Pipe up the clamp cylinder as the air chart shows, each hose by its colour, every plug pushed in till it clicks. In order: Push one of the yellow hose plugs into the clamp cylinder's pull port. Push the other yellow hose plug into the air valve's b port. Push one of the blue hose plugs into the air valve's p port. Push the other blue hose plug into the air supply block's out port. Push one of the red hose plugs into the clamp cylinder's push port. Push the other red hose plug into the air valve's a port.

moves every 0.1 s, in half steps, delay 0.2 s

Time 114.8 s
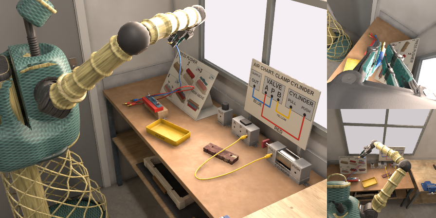C529 R509653703457570557576494564015e468603572

R556488408499534497500e459506429
R556488408499534497500e458506433
R556488408499536497500e456506438
R556488408499536497500e457504443
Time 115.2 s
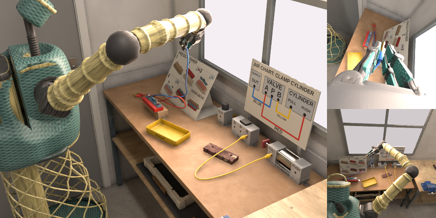C529 R522651683474571566590493543015e460605555

R555496410499536497500e460506448
R557508411499536497500
R554530414499536497500
R549550423499538497500
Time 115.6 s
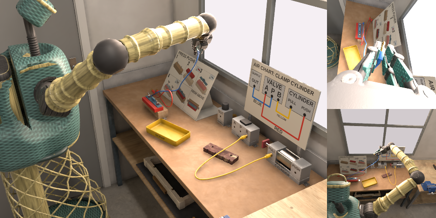C529 R534650662494570571598492516015e451607541

R537572440499538497500e472506468
R528588456499538497500e477502478
R518598474497538497500e480486496
R511600485496538499500e484468518
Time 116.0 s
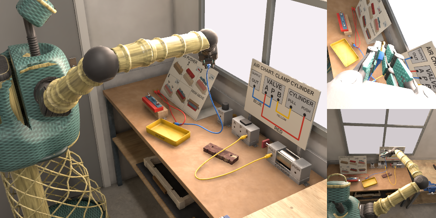C529 R545662647515570570599491488015e444610532

R507600492498538499500e489454536
R504602495499538497500e497444556
R504602495497538497500e507434578
R504600495496538499500e517430600
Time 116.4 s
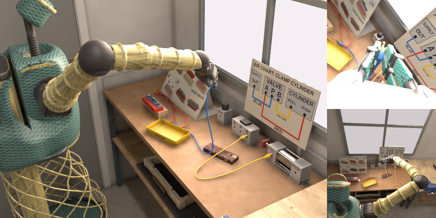C529 R548685643535570562591490460015e441605534

R504598495496538499500e527434621
R504598495496538499500
R506600495498538499500
R507604498498538499500
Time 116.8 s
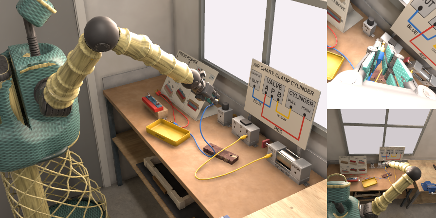C529 R550706641552571549576488436015e444592553

R509608497496534499500e573506636
R513610500496530499500e580532606
R520610504498526499500e583554578
R529606509498520499500e582566567
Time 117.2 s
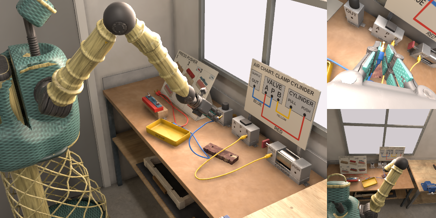C529 R552729640563571532556487418015e457588582

R542590519498512499500e572566560
R551568530e559562552
R547540529500502500500
R538516524
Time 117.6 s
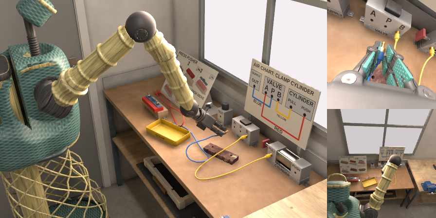C529 R560750642567571523545486412015e473601597

R521502515
R505500506
hold
hold
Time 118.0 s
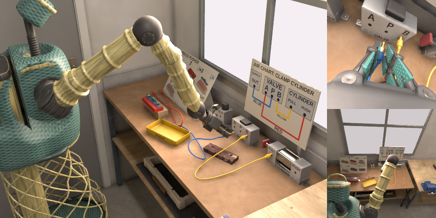C529 R567754646567571522544486411015e479607603

hold
hold
hold
hold
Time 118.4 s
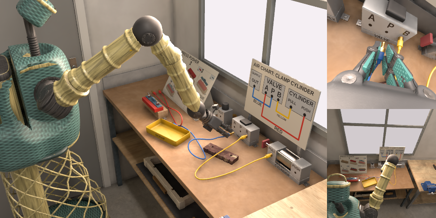C529 R567754647567571523544486411015e479607603

hold
hold
hold
hold
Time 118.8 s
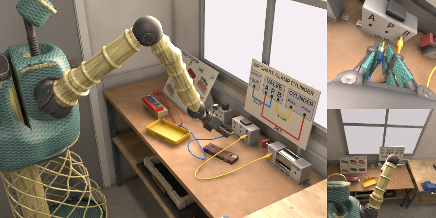C529 R567754647567571523544486411015e479607603

hold
hold
hold
hold
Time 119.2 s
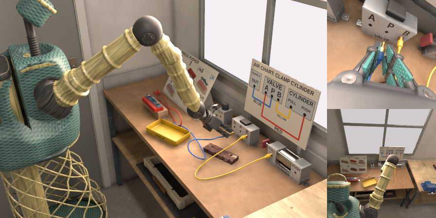C529 R567754647567571523544486411015e479607603

hold
hold
hold
hold
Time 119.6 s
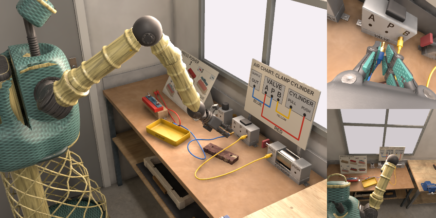C529 R567754647567571523544486411015e479607603

hold
hold
hold
hold
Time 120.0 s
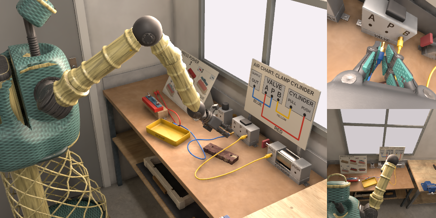C529 R567754647567571523544486411015e479607603

hold
hold
hold
hold
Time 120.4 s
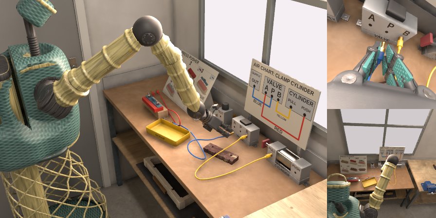C529 R567754647567571523544486411015e479607603

hold
hold
hold
hold
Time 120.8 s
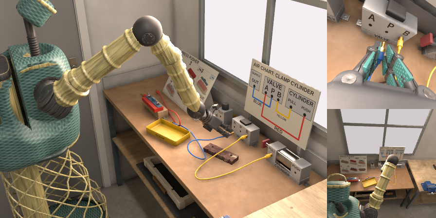C529 R567754647567571523544486411015e479607603

hold
hold
hold
hold
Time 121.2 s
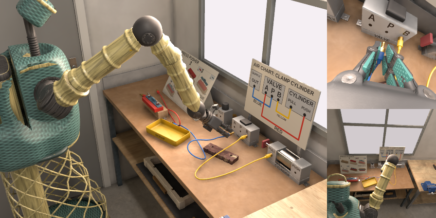C529 R567754647567571523544486411015e479607603

hold
hold
hold
hold
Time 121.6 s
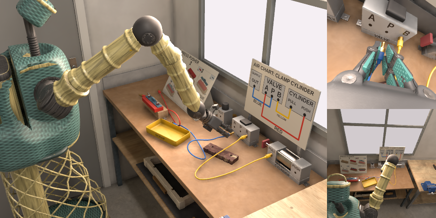C529 R567754647567571523544486411015e479607603

hold
hold
hold
hold
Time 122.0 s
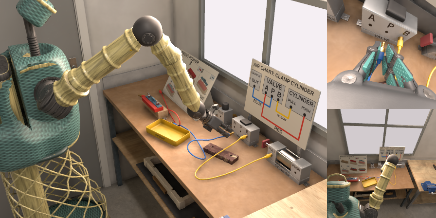C529 R567754647567571523544486411015e479607603

hold
hold
hold
hold
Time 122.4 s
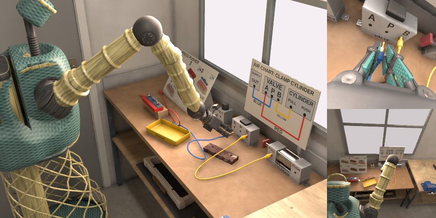C529 R567754647567571523544486411015e479607603

hold
hold
hold
hold
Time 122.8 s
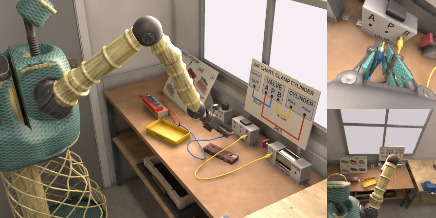C529 R567754647567571523544486411015e479607603

hold
hold
hold
hold
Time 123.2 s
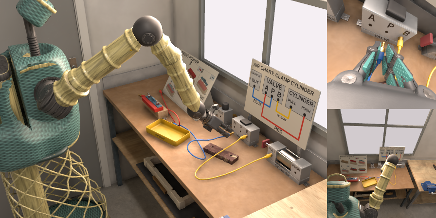C529 R567754647567571523544486411015e479607603

hold
hold
hold
hold
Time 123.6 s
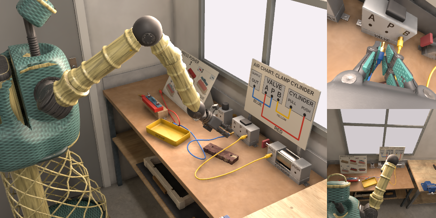C529 R567754647567571523544486411015e479607603

hold
hold
hold
hold
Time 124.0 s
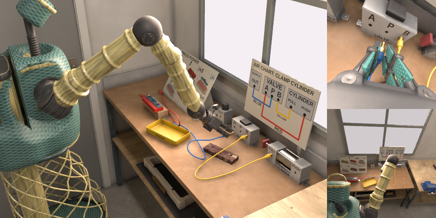C529 R567754647567571523544486411015e479607603

hold
hold
hold
hold
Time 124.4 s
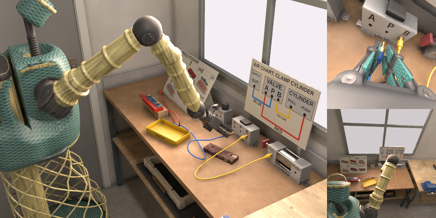C529 R567754647567571523544486411015e479607603

hold
hold
hold
hold
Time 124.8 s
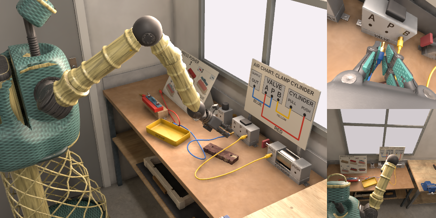C529 R567754647567571523544486411015e479607603

hold
hold
hold
hold
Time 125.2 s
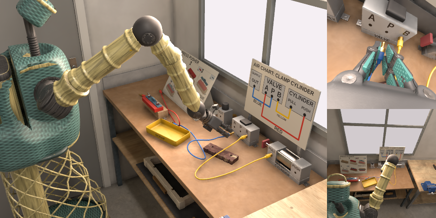C529 R567754647567571523544486411015e479607603

hold
hold
hold
hold
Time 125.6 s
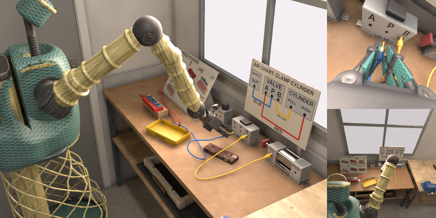C529 R567754647567571523544486411015e479607603

hold
hold
hold
hold
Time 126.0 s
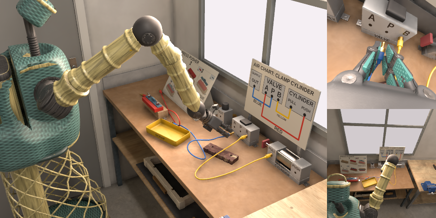C529 R567754647567571523544486411015e479607603

hold
hold
hold
hold
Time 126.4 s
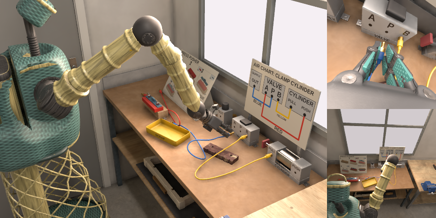C529 R567754647567571523544486411015e479607603

hold
hold
hold
hold
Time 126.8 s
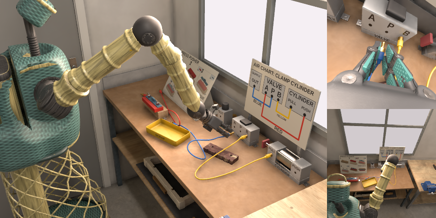C529 R567754647567571523544486411015e479607603

hold
hold
hold
hold
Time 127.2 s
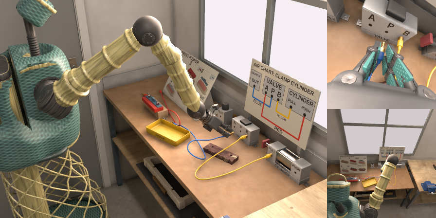C529 R567754647567571523544486411015e479607603

hold
hold
hold
hold
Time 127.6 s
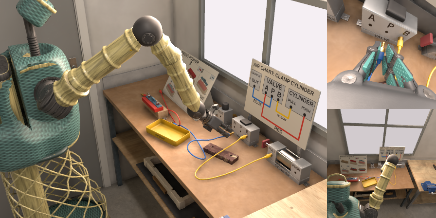C529 R567754647567571523544486411015e479607603

hold
hold
hold
hold
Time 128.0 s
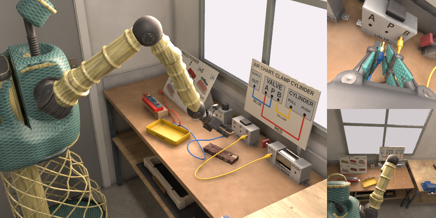C529 R567754647567571523544486411015e479607603

hold
hold
hold
hold
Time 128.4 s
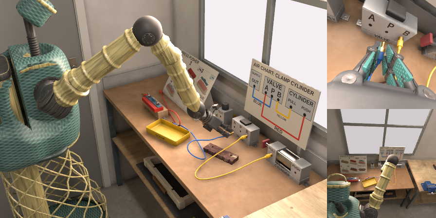C529 R567754647567571523544486411015e479607603

hold
hold
hold
hold
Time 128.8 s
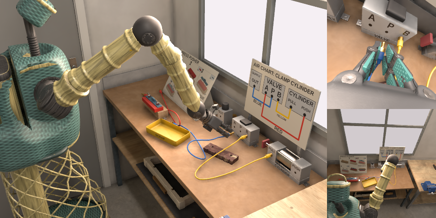C529 R567754647567571523544486411015e479607603

hold
hold
hold
hold
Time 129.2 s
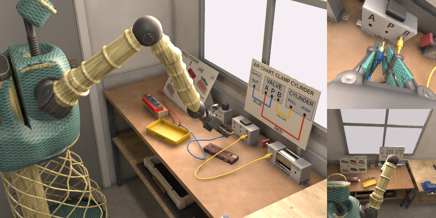C529 R567754647567571523544486411015e479607603

hold
hold
hold
hold
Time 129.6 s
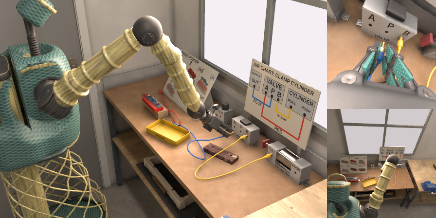C529 R567754647567571523544486411015e479607603

hold
hold
hold
hold
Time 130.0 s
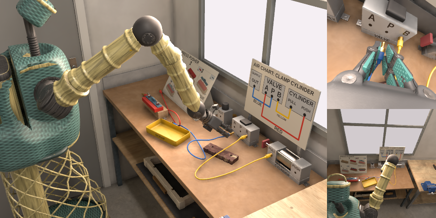C529 R567754647567571523544486411015e479607603

hold
hold
hold
hold
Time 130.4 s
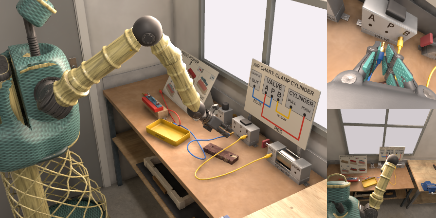C529 R567754647567571523544486411015e479607603

hold
hold
hold
hold
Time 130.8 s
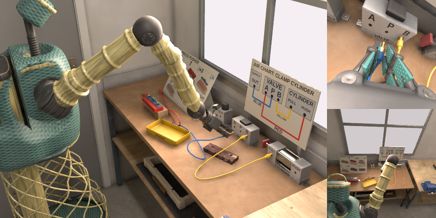C529 R567754647567571523544486411015e479607603

hold
hold
hold
hold
